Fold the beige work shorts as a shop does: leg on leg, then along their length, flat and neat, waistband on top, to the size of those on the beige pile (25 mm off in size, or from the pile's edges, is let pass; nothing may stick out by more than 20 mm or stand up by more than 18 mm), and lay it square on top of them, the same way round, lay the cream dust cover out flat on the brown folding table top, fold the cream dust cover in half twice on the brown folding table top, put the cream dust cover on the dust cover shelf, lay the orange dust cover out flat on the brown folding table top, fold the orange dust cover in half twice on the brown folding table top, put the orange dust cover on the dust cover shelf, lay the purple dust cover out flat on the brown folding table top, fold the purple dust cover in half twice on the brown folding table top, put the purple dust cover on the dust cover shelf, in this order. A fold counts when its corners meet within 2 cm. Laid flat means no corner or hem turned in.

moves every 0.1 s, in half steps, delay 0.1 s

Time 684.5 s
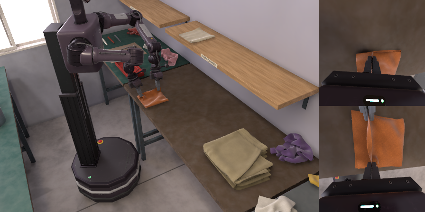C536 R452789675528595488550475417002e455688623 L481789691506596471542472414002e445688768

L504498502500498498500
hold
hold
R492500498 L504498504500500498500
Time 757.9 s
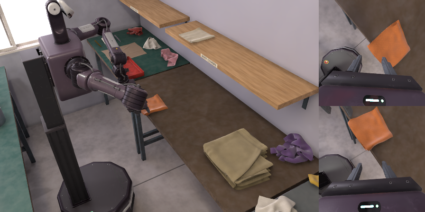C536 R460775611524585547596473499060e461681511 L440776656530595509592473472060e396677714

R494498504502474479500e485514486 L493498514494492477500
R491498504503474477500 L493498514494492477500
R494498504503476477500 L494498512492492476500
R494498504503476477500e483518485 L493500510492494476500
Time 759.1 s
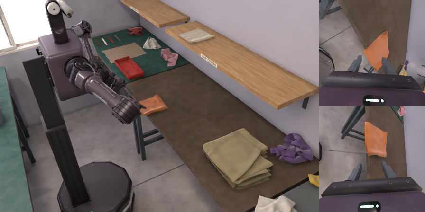C536 R457776613537564568555426539060e453692505 L436777663573568497567427491060e361689727

R496512503502486470500e498532512 L488512501490500475500e471548492
R493516505502490470500e494546515 L487514500492496476500e478554486
R489522508502494470500e493560526 L484520496496494478500e483562480
R486530513502508474500e491582545 L488528489499486479500e495582466
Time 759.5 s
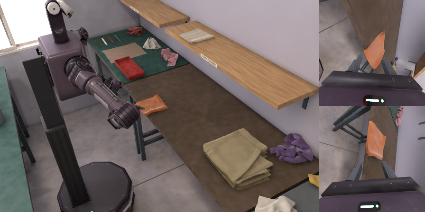C536 R456780614544553572533415542060e453702509 L433781663584554494554416496060e355701724

R479538519506522480500 L490534484502476483500e504600448
R476540521508528488500 L493538478500470487500e504606432
R476538521510530494500e443596554 L496538478499470488500e497596427
R481528515508524497500e441572532 L496528482500476491500e493570440
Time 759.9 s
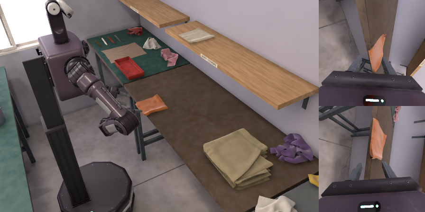C536 R452788619561543566528410534060e445724522 L431789660589544510543410505060e355722711

R487518507505516498500e460544517 L496516487500486496500e493542461
R495506504503508499500e481520511 L499506493501494498500e496518482
hold
L500500500
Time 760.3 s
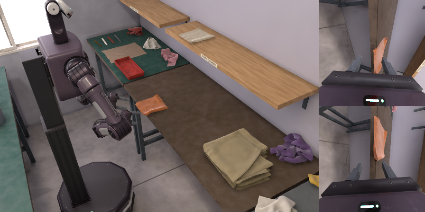C536 R450791620568541561530409527060e439730525 L431792658590540519540409508060e354728706

R498500499
hold
hold
L499498497
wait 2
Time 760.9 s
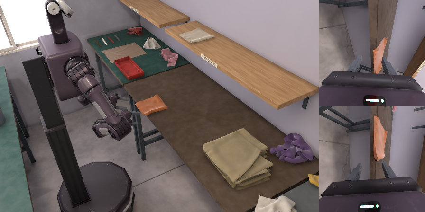C536 R450792620568541561530409527060e439730524 L431792658590541519540409508060e354728706

hold
R502498505505500496500 L506498501501498494500
R507498513510500489500e483516507 L513500505503498486500e494514486
R513498518514502485500e470524509 L520500508504498479500e487520477
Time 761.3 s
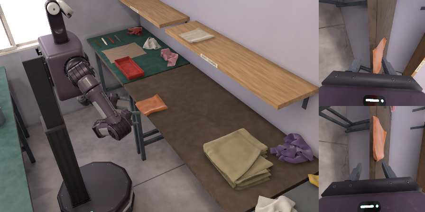C536 R451792622569536562527407524060e438731525 L433792658591536520535407508060e354729704

R518498523516502481500e465528516 L524500510506498476500e488524471
R519498523515502483500e468526518 L526500511505498478500e490522472
R520500522512502486500e472520515 L529498510505500482500e490518477
R522500523507500490500e478514511 L529498508504500488500e490512484
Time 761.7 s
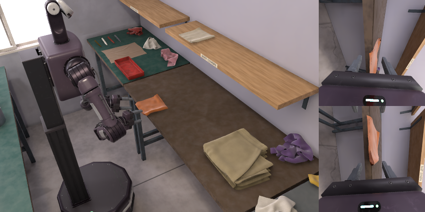C536 R456792627574520564515402513060e431737529 L439792661596520522519402504060e351734698

R522498523 L529498508e490508488
R523496521501500498500 L528496507e490504493
R521494520500500500503 L526494507500500500503e491502495
R515494514500500500500 L519496503
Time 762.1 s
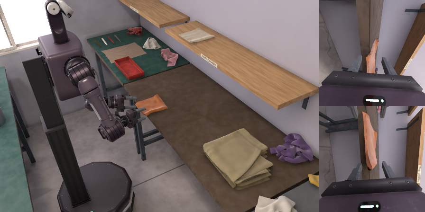C536 R461791632574517565513402512060e431737531 L446792662596518522517402504060e349735696

R510496507 L511496501
R504498502500500500496
R500498500 L500496500500500500496
R498496499
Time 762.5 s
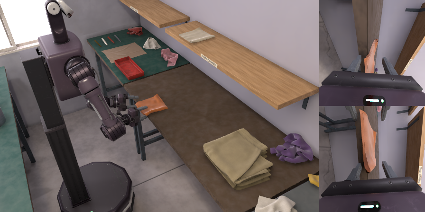C536 R462791633574518565513402512063e431737532 L447791663596518522517402504063e349735697

R498494499500500500487 L498494499500500500487
R498492499 L498490499
R498490499500500500495 L498488499501500498494
R499490497 L498488499
